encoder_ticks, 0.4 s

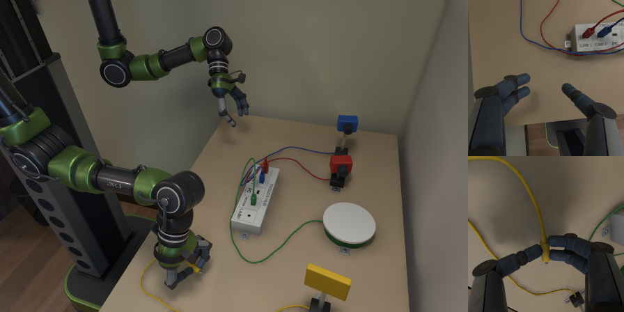R joints 4 9 86 -25 -100 -77, 527 -264 35, 12 23 -96, 33 91 26, 6, tips 0 -13 127, 12 10 130, -12 10 130. L joints 15 -8 117 48 -101 70, 475 217 137, 42 -7 -90, -16 -99 0, 50, tips 0 34 146, 12 -33 147, -12 -33 147. Torso joints 717. Base. Camera 778 -610 705, -28 72 -64, 94 32 -5
2093,2154,3028,1766,911,1176,6,0,-13,127,12,10,130,-12,10,130,2218,1959,3381,2589,894,2840,50,0,34,146,12,-33,147,-12,-33,147,717,0,0,2048

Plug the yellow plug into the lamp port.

2172,2079,3162,1968,887,1239,0,0,0,119,12,0,123,-12,0,123,2218,1959,3380,2589,895,2840,50,0,34,145,12,-33,146,-12,-33,146,717,0,0,2048
